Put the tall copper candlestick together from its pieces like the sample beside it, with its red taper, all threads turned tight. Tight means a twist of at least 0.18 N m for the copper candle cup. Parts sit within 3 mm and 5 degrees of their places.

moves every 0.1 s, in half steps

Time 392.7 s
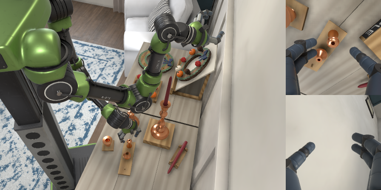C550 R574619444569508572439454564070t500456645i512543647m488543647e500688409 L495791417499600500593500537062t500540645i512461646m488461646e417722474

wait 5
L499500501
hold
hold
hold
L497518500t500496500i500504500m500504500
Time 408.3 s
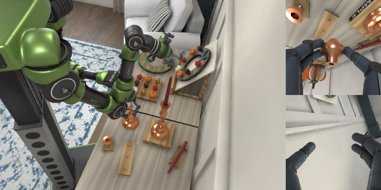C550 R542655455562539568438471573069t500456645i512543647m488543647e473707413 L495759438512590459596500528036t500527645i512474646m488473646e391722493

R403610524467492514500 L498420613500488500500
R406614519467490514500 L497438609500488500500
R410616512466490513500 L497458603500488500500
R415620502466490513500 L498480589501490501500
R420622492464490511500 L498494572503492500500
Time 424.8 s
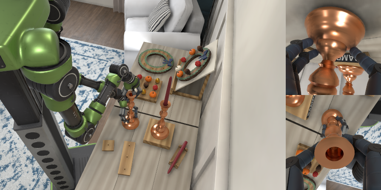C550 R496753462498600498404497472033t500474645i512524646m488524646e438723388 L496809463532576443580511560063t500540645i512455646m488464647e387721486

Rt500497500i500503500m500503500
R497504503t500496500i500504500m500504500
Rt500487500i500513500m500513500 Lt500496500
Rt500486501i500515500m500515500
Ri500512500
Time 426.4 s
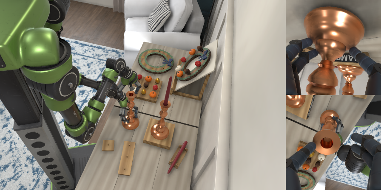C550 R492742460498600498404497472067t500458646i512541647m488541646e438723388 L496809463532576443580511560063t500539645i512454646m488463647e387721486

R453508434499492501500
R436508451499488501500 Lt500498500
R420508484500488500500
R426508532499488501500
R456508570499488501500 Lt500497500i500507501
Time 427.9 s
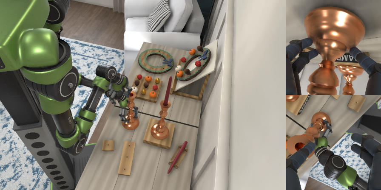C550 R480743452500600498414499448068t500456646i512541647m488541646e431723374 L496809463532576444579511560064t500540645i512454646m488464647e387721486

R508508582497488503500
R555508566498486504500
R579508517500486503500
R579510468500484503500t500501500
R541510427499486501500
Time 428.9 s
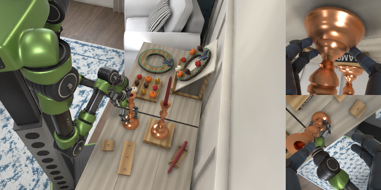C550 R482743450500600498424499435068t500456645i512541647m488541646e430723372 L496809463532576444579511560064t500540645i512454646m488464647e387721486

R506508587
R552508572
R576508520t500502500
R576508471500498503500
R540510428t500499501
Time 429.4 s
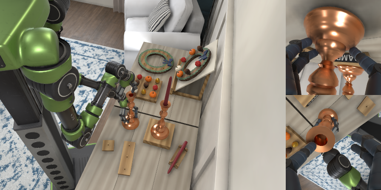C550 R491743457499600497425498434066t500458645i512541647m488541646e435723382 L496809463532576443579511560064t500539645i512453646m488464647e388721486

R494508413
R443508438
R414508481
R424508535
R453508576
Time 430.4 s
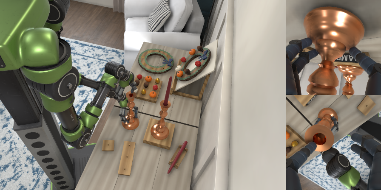C550 R490743457499600498425498434066t500458646i512541647m488541646e435723382 L496809463532576443579511560064t500539645i512453646m488464647e388721486

hold
hold
hold
Rt500498500
Lm500502499
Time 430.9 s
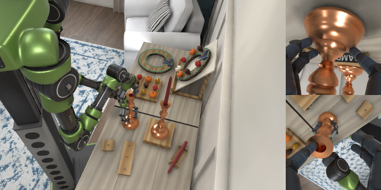C550 R492743454499600498425498434065t500459645i512541647m488541646e434723380 L496809463532576443579511560064t500539645i512453646m488464647e388721486

R500506497t500497500
R491506470 Lt500496500
R477506445t500496501 Lm500501500
R447508454
R421508485
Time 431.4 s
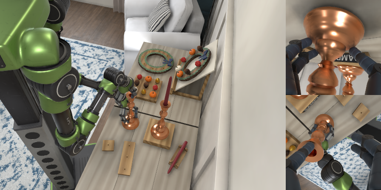C550 R488743448500600498425499434071t500454646i512541647m488541646e430723374 L496809463532576443579511560064t500539645i512453646m488463647e388721486

R425508537t500502500
R453508576
R506508587t500503500
R552508572t500504500
R577508522
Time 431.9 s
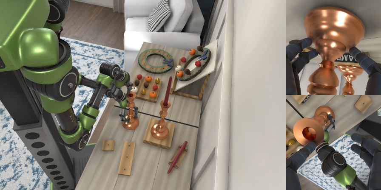C550 R485743459500600498425498434066t500459645i512541647m488541646e433723379 L496809463532576443579511560064t500539645i512453646m488464647e388721486

R578508472
R540508431
R492508415
R443508438t500499501 L490518507
R416508480
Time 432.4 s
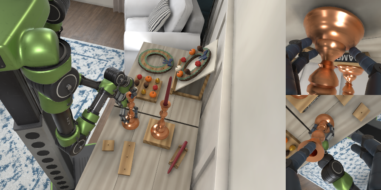C550 R489744449499600498425498434067t500457645i512541647m488541646e430723374 L496809463532576443579511560064t500539645i512453646m488463647e387721486

R424508535
R453508576
R506508587
R552510572
R577510524
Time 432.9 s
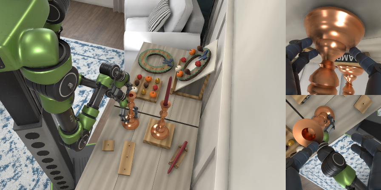C550 R485744459500600498425498434059t500466645i512541647m488541646e433723379 L496809463532576443579511560064t500540645i512453646m488464647e388721486

R577510475
R544510432t500488501
R495508415t500492500
R445508437t500493500
R415510478
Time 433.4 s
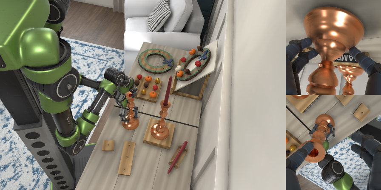C550 R488744448500600498425499434073t500452645i512541647m488541646e430723374 L496809463531576443580512559064t500539645i512453646m488463647e387721486

R421508535t500502500
R452508574t500504500
R504506578t500505500
R546506561t500504500
R554502538
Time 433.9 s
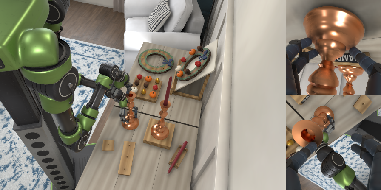C550 R484744458499600498425498434062t500463645i512541647m488541646e433723378 L496809463532576443580511560064t500539645i512452646m488464647e388721486

R547498522t500498501 Lm500502500
R552496518t500494501 Lt500496500
R556500519499498501500t500495501 Lt500496500
R549512518 Li500510500
R528526512500496500500t500499500
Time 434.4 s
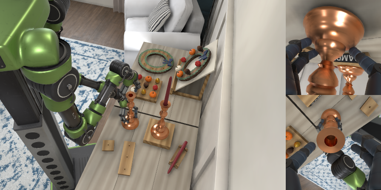C550 R495744461498600497425497433068t500457646i512541647m488541646e438723386 L496809463532576443579511560064t500539645i512452646m488463647e387721486

R510524507
R500518503
Rt500501500
hold
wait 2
Rt500505500i500495500m500495500 Lt500489498i500516500m500508499
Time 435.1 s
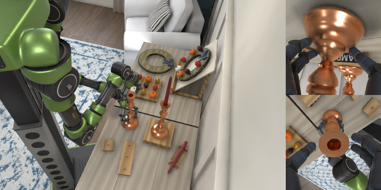C550 R495747461499600497426497433067t500457646i512541647m488541646e437723386 L496809463532576443579511560064t500539645i512452646m488463647e387721486

Lt500478495i500524498m500516497
Rt500505500i500495500m500495500 Lt500469490i500532496m500523494
Rt500505500i500495500m500495500 Lt500469491
Rt500505500i500495500m500495500 Lm500523495
Rt500505500i500495500m500495500
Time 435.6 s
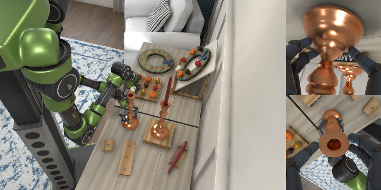C550 R495747461499600497426497433053t500465646i512535647m488535647e437723386 L496809463532576444580511560061t500537644i512452646m488464646e387721486

Rt500501499i500499500m500499500
Rt500508498i500495499m500494499
Rt500516496i500489498m500489498
Rt500521495i500485497m500484497
R498500504499508499500i500485497
R497500503499524499500t500520495i500484497m500483497
R497500503500538500500
R497500503500548500500
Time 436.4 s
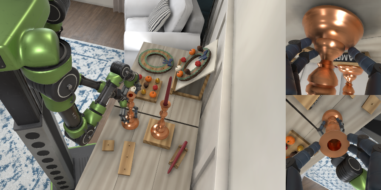C550 R496747461498600497419497442050t500467645i512533646m488534646e438723386 L496809463532576444580511560061t500537644i512452646m488465647e387721486

R497500503500552500500
R497500503500554500500
R497500503500554500500
R498500504500554500500
R498500504499556499500
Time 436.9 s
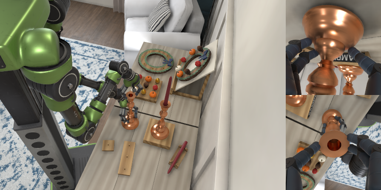C550 R496747461497600498404497473050t500467645i512533647m488535647e439722389 L496809463532576443580511559061t500537644i512453646m488465647e387721486

R498500504499556499500
R498500504499556499500
R498500504500556500500
R498500504500556500500
R498502504500556500500
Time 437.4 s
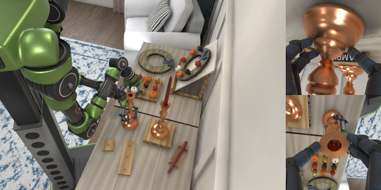C550 R495747461497600499400497506050t500467645i512532647m488535647e440722393 L496808463531576443580511559059t500536644i512454645m488466647e387721486

R500500506500556500500
R501502504500556500500t500519495m500481496
R501502504500548500500 Lt500475493i500531496m500523494
Lt500484496i500526497m500517496
Lt500490499i500520499m500511498
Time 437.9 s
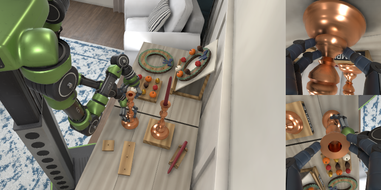C550 R495747461497600500407497537049t500468645i512532647m488536647e442721397 L496808463532576443580511559041t500525642i512461645m488473645e387721486

Lt500495500i500515499m500506499
R503500503 Lt500498501i500511500m500503500
Lt500500501i500510500m500501500
Lt500502502i500508501m500500501
Rt500509498i500493498m500489498 Lt500500501i500504500
Rt500499500i500499500m500499500 Lt500499500i500501500m500501500
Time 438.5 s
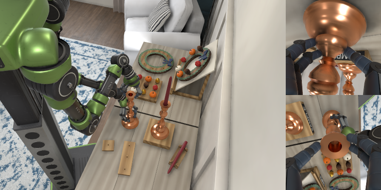C550 R495747461497600500408497538050t500468645i512532647m488537647e442721398 L496808463532576443580511559043t500527644i512461646m488472646e387721486

Rt500498500i500501500m500501500 Lt500501500i500499500m500499500
Rt500497500i500502500m500502500 Lt500503500i500498501m500498500
Rt500496500i500503500m500502500 Lt500505500i500497500m500497500
Rt500492500i500507500m500505500 Lt500513501i500493500m500490500
Ri500508500m500505500 Lt500523502i500488501m500482500
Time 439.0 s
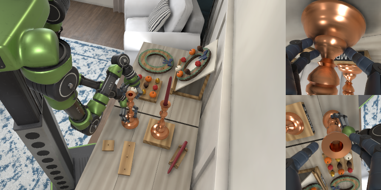C550 R496746461497600500408497540063t500461645i512539647m488543647e443721398 L497808463533576444580509560056t500532643i512453645m488465646e387721486

Rt500495501 Lt500525503i500488501m500481500
Ri500502500m500500499 Lt500521501i500491501m500491500
Rm500497500 Lt500513501m500499501
R496488501503500497500i500499500 L497488508t500494501i500504501m500505501
R494466500509500495500 L497458514496500498500t500478500i500515501m500512500
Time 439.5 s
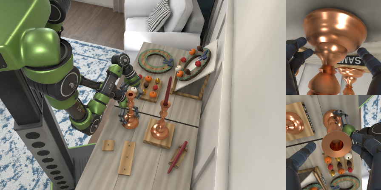C550 R496746461497600501408497540068t500458646i512542647m488542647e442721398 L495810463531577444580511560086t500552646i512444647m488454647e387721486

R505446487514502492500m500499500 L489440529t500497500i500503500m500501500
R521438464516506494500 L477442549t500499500i500504500
R544448435514508495500 L467452568500502500500i500503500
R563468409510510496500 L463460581503504503500
R575496396504510496500 L479458587508506506500i500503500
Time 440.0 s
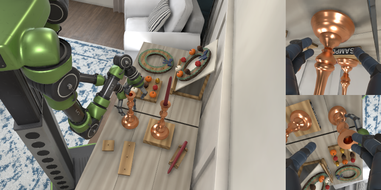C550 R503736451501599511410496543067t500458646i512542647m488542647e442722393 L491799473531576443580512559076t500547646i512453647m488455647e380719481

R579526391500510494500 L506454589515510511500
R581550396499510493500 L539442589514510509500
R580570404498510491500 L560428586507506505500
R581582414498508491500 L568412576497502497500
R581592420498506491500 L567398566489498488500
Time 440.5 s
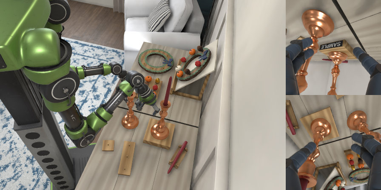C550 R520746431505599510413500549067t500458646i512542647m488542647e439723384 L500786489526580446582511556076t500547646i512454647m488455647e389721478

R581596425499506493500 L560386559482494481500
R582600430499506493500 L552378553480492475500
R583602434499506493500 L543374550480490472500
R586604440499504493500 L539372548481490471500
R589604443499504493500 L536372548481490471500
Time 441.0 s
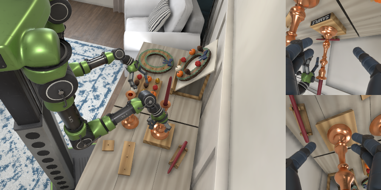C550 R537766418509599509414503552067t500458646i512542647m488542647e439723382 L510761499542567439580505560076t500547646i512454647m488455647e396722479

R590604444500504492500 L536370548479492471500
R593602447500506492500 L536372548479494471500
R593602447500506492500 L536374548479494471500
R595600450502504490500 L535384544483494472500
R594600449503504492500 L528404537484496477500
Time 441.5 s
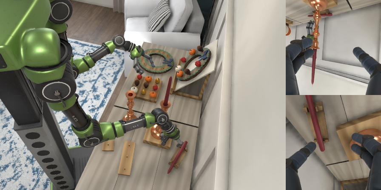C550 R556786407514599510416506555067t500458646i512542647m488542647e448722384 L519735507556549433577497563076t500547646i512454647m488455647e403723483

R587590455503504492500 L519432526489498483500
R571574462 L509464516
R548552475502502496500 L502486509
R526528487502500496500
hold
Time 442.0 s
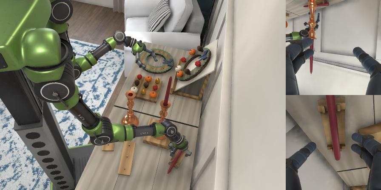C550 R568798401516598511418508556067t500458646i512542647m488542647e461719385 L521729510559543432577495564076t500547646i512454647m488455647e406723485

hold
hold
hold
hold
R497520503t500508500i500492500m500492500
R496538501500496500500t500512500i500488500m500488500
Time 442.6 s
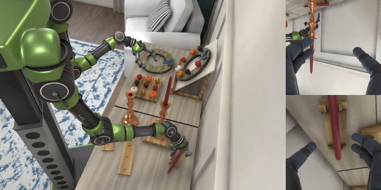C550 R569798400518598511418508556065t500459646i512541647m488541647e461719385 L521729510559543432577495564076t500547646i512454647m488455647e406723485

R496556501t500512500i500488500m500488500
R496560501499496499500t500504500i500497500m500497500
R496552501t500506499i500496499m500496499
R494540503t500504500i500496500m500496500
R493524501t500505499i500496499m500496499
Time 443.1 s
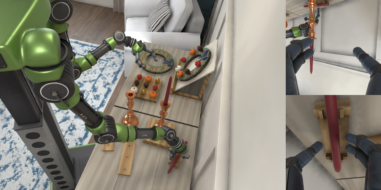C550 R569809400518598511416509554041t500472645i512530646m488530646e465717386 L521729510559543432577495564076t500547646i512454647m488455647e406723485

Rt500510497i500492498m500492498
R496502501t500502500i500499500m500499500
Rt500506499i500495500m500496500
Rt500495501i500501501m500501501
Rt500496501
